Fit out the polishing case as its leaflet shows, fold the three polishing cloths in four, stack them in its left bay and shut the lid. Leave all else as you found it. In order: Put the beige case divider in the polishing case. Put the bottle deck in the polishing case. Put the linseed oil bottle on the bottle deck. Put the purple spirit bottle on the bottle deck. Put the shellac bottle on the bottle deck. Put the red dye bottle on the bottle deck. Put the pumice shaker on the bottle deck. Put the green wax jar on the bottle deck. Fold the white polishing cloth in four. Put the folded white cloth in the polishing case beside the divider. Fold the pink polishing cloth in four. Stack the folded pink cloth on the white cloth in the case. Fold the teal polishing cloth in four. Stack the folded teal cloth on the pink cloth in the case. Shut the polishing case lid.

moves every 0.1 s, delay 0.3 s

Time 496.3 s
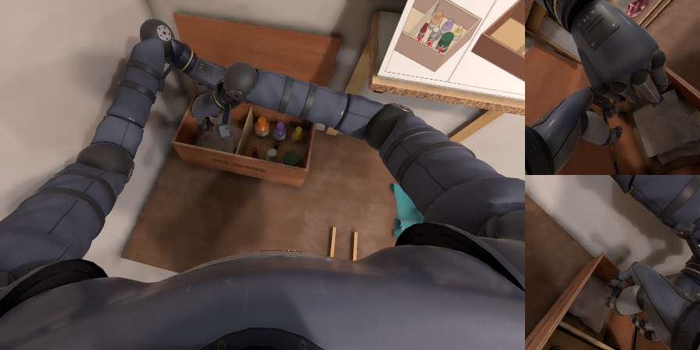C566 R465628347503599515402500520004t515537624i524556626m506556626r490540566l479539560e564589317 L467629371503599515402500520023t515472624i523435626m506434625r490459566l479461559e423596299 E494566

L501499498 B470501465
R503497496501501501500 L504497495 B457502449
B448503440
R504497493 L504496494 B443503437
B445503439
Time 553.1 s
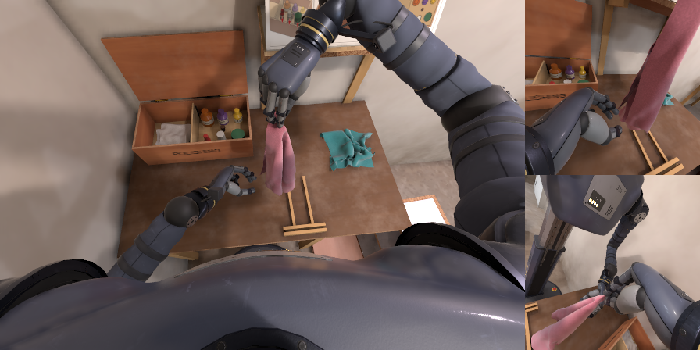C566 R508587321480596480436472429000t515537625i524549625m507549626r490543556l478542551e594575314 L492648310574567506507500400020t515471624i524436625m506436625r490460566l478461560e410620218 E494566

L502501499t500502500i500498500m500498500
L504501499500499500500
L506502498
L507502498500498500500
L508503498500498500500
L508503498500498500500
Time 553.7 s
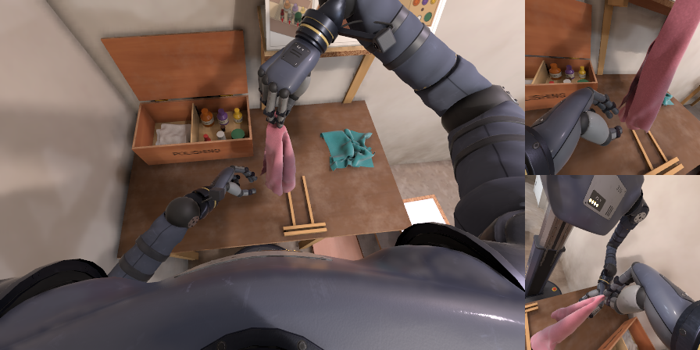C566 R508587321480596480436472429000t515537625i524549625m507549626r490543556l478542551e594575314 L493648310574567506508500400023t515473624i524434625m506434625r490460566l478461560e412621217 E494566

L508503499
L508502500
L508502502
L508502502
L507502503500501500500
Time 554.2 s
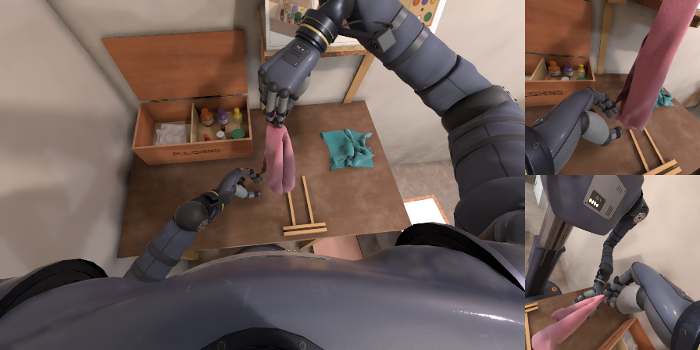C566 R508587321480596480436472429000t515537625i524549625m507549626r490543556l478542551e594575314 L497650310574567508511500401024t515473624i524434625m506434625r490460566l478461560e418623215 E494566

L506501504500502500500
L505500506500503500500
L504500506500503500500
L503501506500503500500
L502501505500503500500
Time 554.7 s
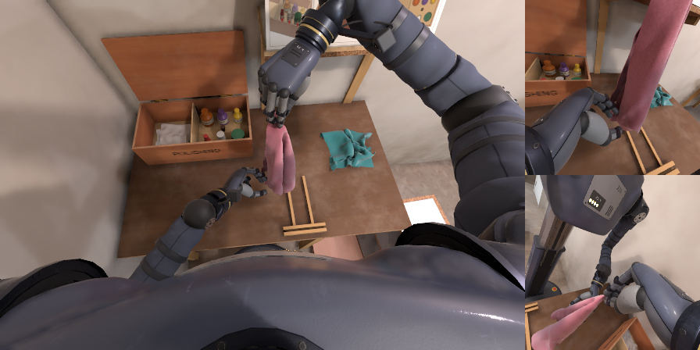C566 R508587321480596480436472429000t515537625i524549625m507549626r490543556l478542551e594575314 L501651311574567507509500400024t515473624i524434625m506434625r490460566l478461560e420624219 E494566

L502500504500503500500
L502500502500503500500
L502501501500503500500
L502501500500503500500
L503500499500503500500
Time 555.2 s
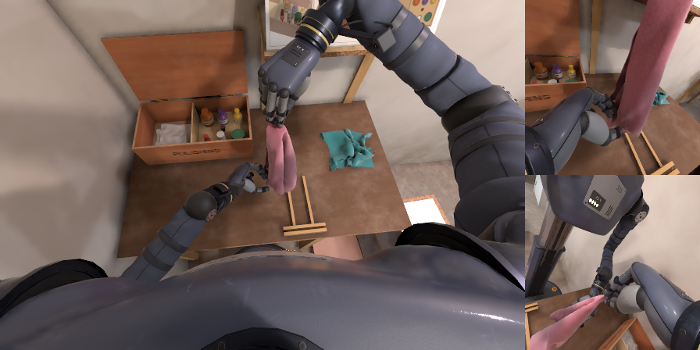C566 R508587321480596480436472429000t515537625i524549625m507549626r490543556l478542551e594575314 L503651314574567503503500400024t515473624i524434625m506434625r490460566l478461560e418624225 E494566

L503499500500503500500
L502500500500503500500
L502500500500503500500
L502500499500503500500
L502500499500503500500
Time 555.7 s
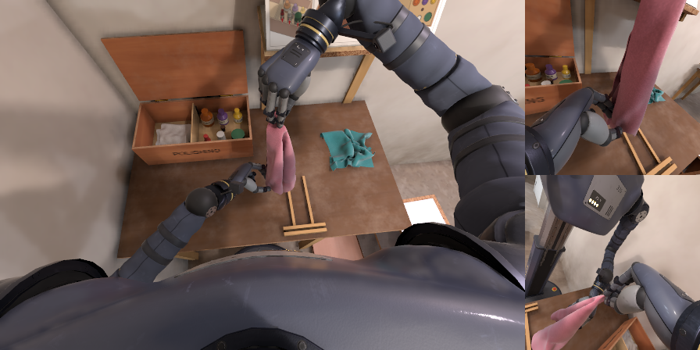C566 R508587321480596480436472429000t515537625i524549625m507549626r490543556l478542551e594575314 L504651314574567498498500400024t515473624i524434625m506434625r490460566l478461560e415624228 E494566

L502500500500503500500
L503500500500503500500
L503500500500503500500
L502500499500503500500
L501500499500502500500
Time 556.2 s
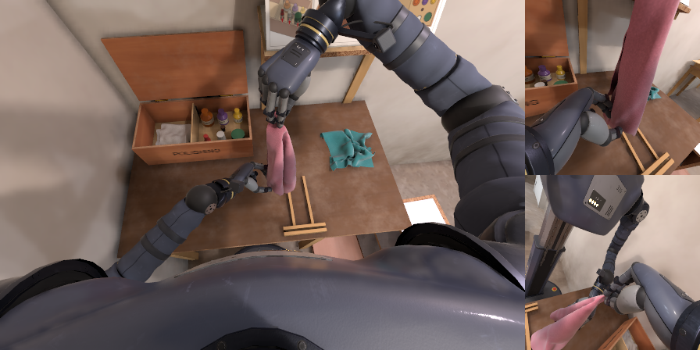C566 R508587321480596480436472429000t515537625i524549625m507549626r490543556l478542551e594575314 L505651313574567494492500400024t515473624i524434625m506434625r490460566l478461560e413623232 E494566

L501500500500502500500
L502500500
L501500500500501500500
hold
hold
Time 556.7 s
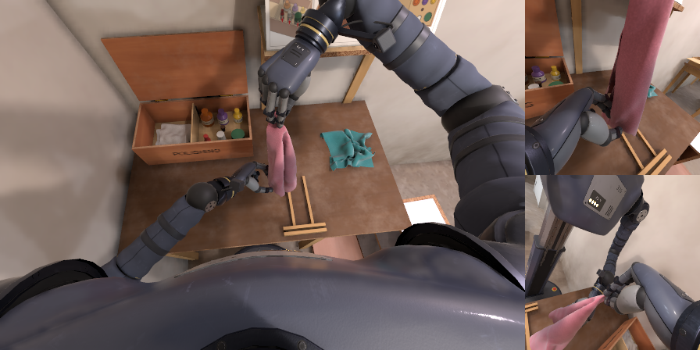C566 R508587321480596480436472429000t515537625i524549625m507549626r490543556l478542551e594575314 L506652313574567491488500401024t515473624i524434625m506434625r490460566l478461560e412623235 E494566

hold
hold
hold
hold
L501499499500501500500t500494500i500505500m500505500
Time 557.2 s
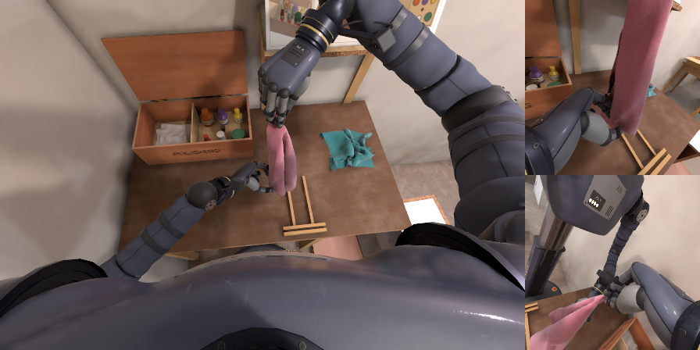C566 R508587321480596480436472429000t515537625i524549625m507549626r490543556l478542551e594575314 L506652313574567491487500401024t515473624i524434625m506434625r490460566l478461560e412623235 E494566

hold
Li500505500m500505500
L500500499500501499500t500495500i500505500m500505500
Lt500496500i500505500m500505500
L500500500500501500500t500496500i500505500m500505500
L500500500t500495500i500505500m500505500
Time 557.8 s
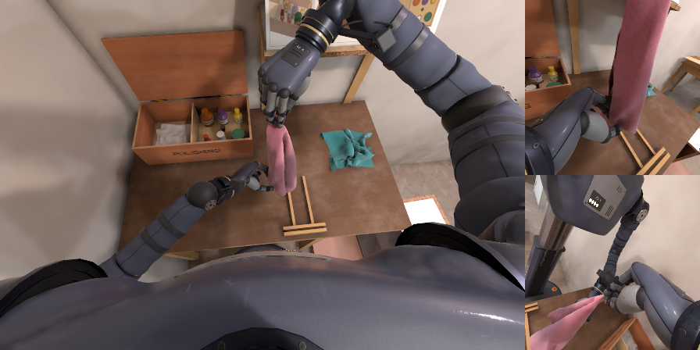C566 R508587321480596480436472429000t515537625i524549625m507549626r490543556l478542551e594575314 L507651313574566489486500401011t515466624i524440625m506440625r490460566l478461560e411623236 E494566

L500500499t500495500i500505500m500505500
L500501498500501500500t500495500i500506500m500505500
Lt500494500i500506499m500505500
L500500500500501500500t500493499i500506498m500506499
Lt500494499i499503499m500502499
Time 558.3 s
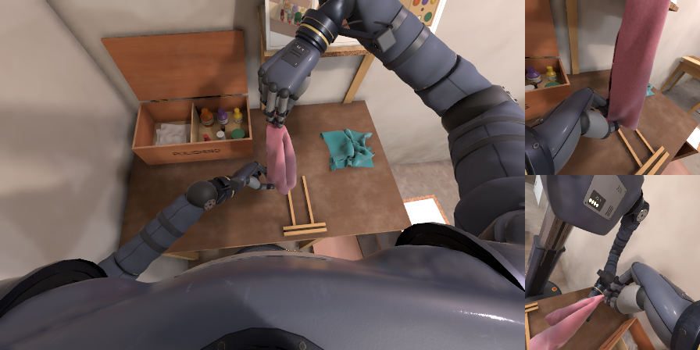C566 R508587321480596480436472429000t515537625i524549625m507549626r490543556l478542551e594575314 L507652312574566488484500401000t515461625i524447626m506448626r490460566l478461560e411622236 E494566

L500500499t501490496i498505498m500505497r500500499l500500499
Lt501485494i497508497m499508495r500500497l501500497
Lt502482493i497510497m499510495
Lr500500497l501499497
Lr500500497
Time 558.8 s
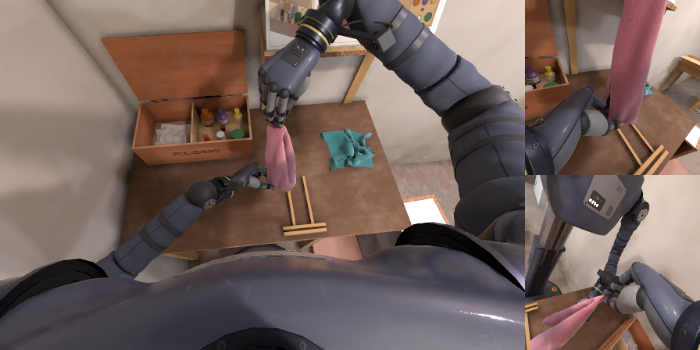C566 R508587321480596480436472429000t515537625i524549625m507549626r490543556l478542551e594575314 L507652312574567488483500401000t515460625i524450626m506449626r490460565l478461559e410622237 E494566

Ll500500498
Lr500500497l500500498
Ll500500498
Lr500499497l500499498
Ll500499498
Lr500499498l500499498
Lr500499498
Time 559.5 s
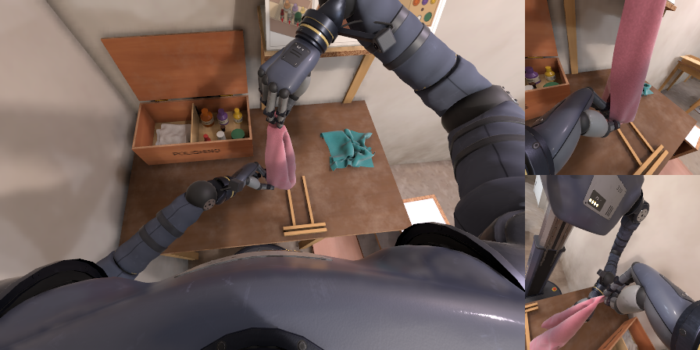C566 R508587321480596480436472429000t515537625i524549625m507549626r490543556l478542551e594575314 L507652312574566488483500401000t514461625i524452625m506450626r490460558l478460553e410622237 E494566

Ll500499499
L497499500500499501500r500499499
L493498500500498502500r500498499
L489497499500497504500
L486495499501496505500
L486495499502495506500
L487495499502495506500
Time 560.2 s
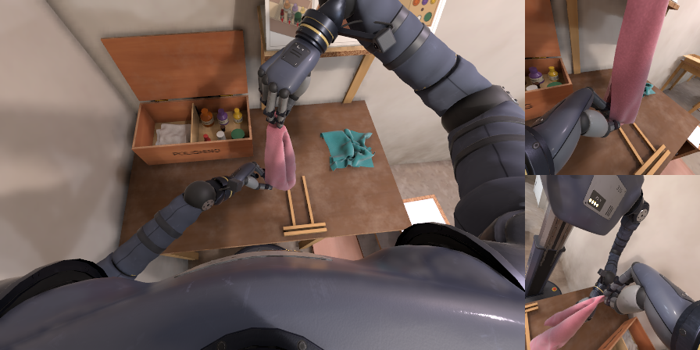C566 R508587321480596480436472429000t515537625i524549625m507549626r490543556l478542551e594575314 L504651312572569490486500401000t514461625i524452625m506450626r490457556l478458551e410622235 E494566

L488494500502496506500
L488494501502496507500
L488495501502497507500
L488495501502497507500
L488495501502496507500
